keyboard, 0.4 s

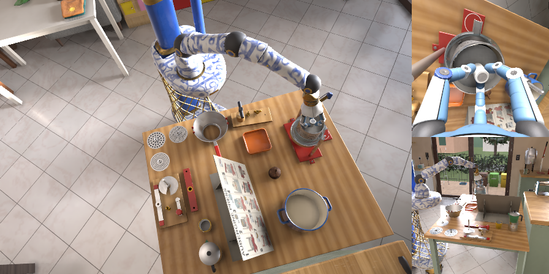R 378 1063 550, 25 95 -16, -5 -15 -99, 20, tips 0 -18 145, 15 9 145, -16 9 145. Base. Camera 1264, -10 90 42, 99 11 0

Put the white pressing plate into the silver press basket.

> z5 thumb 1 -26 15 index 24 14 14 middle -30 24 25
